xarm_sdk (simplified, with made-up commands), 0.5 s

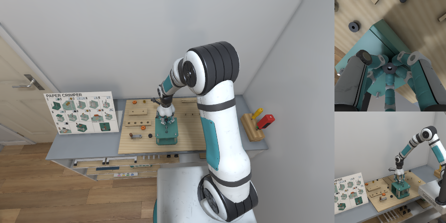R 506 168 146, -6 0 -100, -11 -99 0, 22, tips 0 -20 146, 17 -5 145, 10 15 145, -12 15 146, -19 -7 146. Base. Camera 17 185 905, 59 -3 -81, -5 -100 0
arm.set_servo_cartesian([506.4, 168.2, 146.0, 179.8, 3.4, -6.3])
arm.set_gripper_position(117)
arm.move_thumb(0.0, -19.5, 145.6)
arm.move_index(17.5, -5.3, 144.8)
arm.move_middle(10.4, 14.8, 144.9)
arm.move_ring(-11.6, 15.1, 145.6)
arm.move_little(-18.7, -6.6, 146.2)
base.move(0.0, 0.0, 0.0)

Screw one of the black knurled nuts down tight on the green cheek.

arm.set_servo_cartesian([505.8, 168.1, 155.4, 180.4, 4.0, 5.3])
arm.set_gripper_position(130)
arm.move_thumb(0.0, -20.6, 145.6)
arm.move_index(19.4, -5.6, 144.8)
arm.move_middle(11.0, 16.2, 145.0)
arm.move_ring(-12.5, 16.4, 145.2)
arm.move_little(-19.7, -6.6, 146.2)
base.move(0.1, 0.1, 0.0)
